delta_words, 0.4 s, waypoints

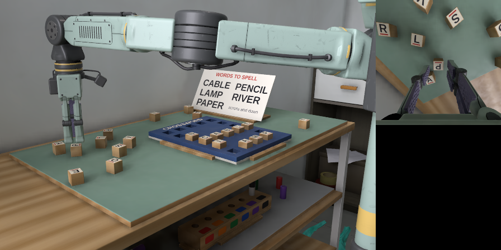R -281 265 900, 0 100 0, 23 0 -97, 40. Base. Camera 335, 0 27 96, 100 1 0

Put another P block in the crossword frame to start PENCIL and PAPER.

R right 1 down 26 away 1 close 24 B500500500
